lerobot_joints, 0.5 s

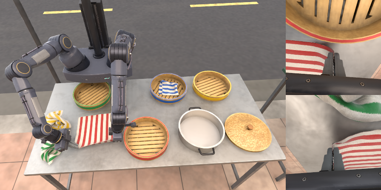R joints 15 73 16 63 -11 48 -95, 593 -119 788, -3 46 -89, -100 -6 1, 2. L joints -11 70 -18 73 11 39 90, 574 113 788, 1 -18 -98, 100 6 0, 2. Torso joints 565. Base. Camera 1113 254 1796, -65 3 -76, 7 100 -2
{"right_j1.pos": 14.8, "right_j2.pos": 72.7, "right_j3.pos": 15.7, "right_j4.pos": 63.4, "right_j5.pos": -10.7, "right_j6.pos": 48.0, "right_j7.pos": -95.3, "right_grip.pos": 2, "left_j1.pos": -11.2, "left_j2.pos": 69.5, "left_j3.pos": -17.6, "left_j4.pos": 73.2, "left_j5.pos": 10.6, "left_j6.pos": 38.8, "left_j7.pos": 89.6, "left_grip.pos": 2, "t1.pos": 565.4, "forward.pos": 0.0, "left.pos": 0.0, "turn_left.pos": 0.0}

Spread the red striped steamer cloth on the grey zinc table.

{"right_j1.pos": 11.8, "right_j2.pos": 78.4, "right_j3.pos": 13.6, "right_j4.pos": 53.9, "right_j5.pos": -12.2, "right_j6.pos": 50.7, "right_j7.pos": -94.1, "right_grip.pos": 0, "left_j1.pos": -9.1, "left_j2.pos": 75.0, "left_j3.pos": -17.7, "left_j4.pos": 64.5, "left_j5.pos": 10.7, "left_j6.pos": 41.6, "left_j7.pos": 89.6, "left_grip.pos": 0, "t1.pos": 565.5, "forward.pos": -0.1, "left.pos": 0.1, "turn_left.pos": 0.0}
